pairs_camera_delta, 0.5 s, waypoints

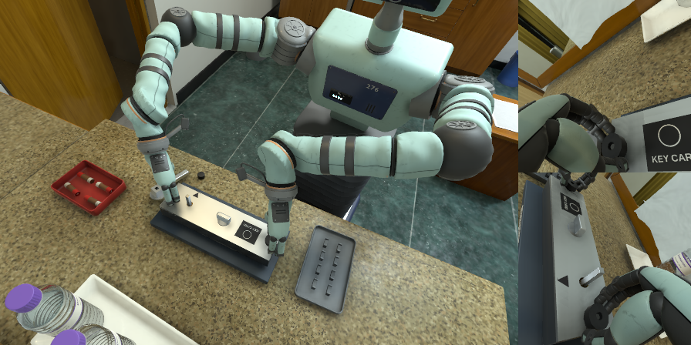R -211 48 662, -9 60 79, 32 77 -55, 27, tips 12 20 104, 20 60 105, 5 59 105. L 28 150 606, -8 61 79, -14 -79 60, 28, tips 13 -19 104, 20 -60 106, 5 -59 105. Base. Camera 646, 8 -61 -79

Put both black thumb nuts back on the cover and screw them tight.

R: position x=+2 y=+1 z=-1 rotation rx=-3.2 ry=+20.1 rz=+25.9 grip=-19 thumb thumb_x=+1 thumb_y=+9 thumb_z=-2 index index_x=-1 index_y=-5 index_z=-1 middle middle_x=+0 middle_y=-6 middle_z=-2 | L: position x=+0 y=-1 z=-1 rotation rx=-2.9 ry=+20.5 rz=+26.1 grip=-21 thumb thumb_x=+1 thumb_y=-11 thumb_z=-2 index index_x=+0 index_y=+5 index_z=-1 middle middle_x=+0 middle_y=+4 middle_z=-1 | base forward=+0 left=+0 turn_left=+0.0
